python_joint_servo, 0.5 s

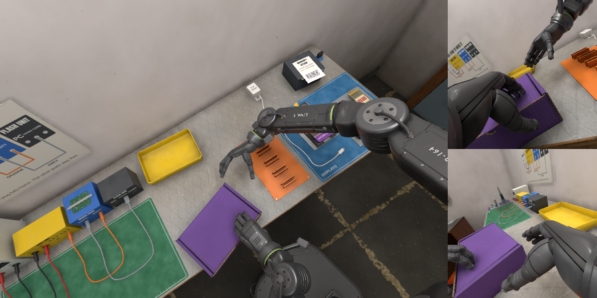R joints 65 28 -103 50 -12 56 134, 529 -77 99, -55 64 -53, 76 65 0, 81, tips 12 -9 103, 18 88 105, 4 88 106, -10 89 102, -23 87 87. L joints 1 17 -58 114 -42 -67 76, 400 -10 74, 39 -17 -90, -92 -11 -38, 51, tips 13 -7 104, 18 -70 105, 3 -72 106, -10 -70 103, -23 -68 92. Torso joints 832. Base. Camera 341 44 808, 37 -20 -91, -67 -73 -11
right.servo_j([1.126, 0.496, -1.795, 0.867, -0.203, 0.983, 2.346])
right.gripper.move(0.081)
right.move_thumb(0.012, -0.009, 0.103)
right.move_index(0.018, 0.088, 0.105)
right.move_middle(0.004, 0.088, 0.106)
right.move_ring(-0.010, 0.089, 0.102)
right.move_little(-0.023, 0.087, 0.087)
left.servo_j([0.020, 0.289, -1.010, 1.990, -0.730, -1.171, 1.322])
left.gripper.move(0.051)
left.move_thumb(0.013, -0.007, 0.104)
left.move_index(0.018, -0.070, 0.105)
left.move_middle(0.003, -0.072, 0.106)
left.move_ring(-0.010, -0.070, 0.103)
left.move_little(-0.023, -0.068, 0.092)
torso.move(0.832)
base.move(0.000, 0.000, 0.000)

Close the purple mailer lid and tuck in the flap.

right.servo_j([1.156, 0.644, -1.803, 1.074, -0.231, 0.818, 2.338])
right.gripper.move(0.055)
right.move_thumb(0.012, 0.008, 0.105)
right.move_index(0.018, 0.074, 0.105)
right.move_middle(0.004, 0.075, 0.105)
right.move_ring(-0.010, 0.076, 0.102)
right.move_little(-0.023, 0.078, 0.091)
left.servo_j([-0.010, 0.347, -1.004, 2.065, -0.760, -1.174, 1.321])
left.gripper.move(0.074)
left.move_thumb(0.012, 0.005, 0.104)
left.move_index(0.018, -0.083, 0.105)
left.move_middle(0.003, -0.083, 0.106)
left.move_ring(-0.010, -0.085, 0.102)
left.move_little(-0.023, -0.084, 0.088)
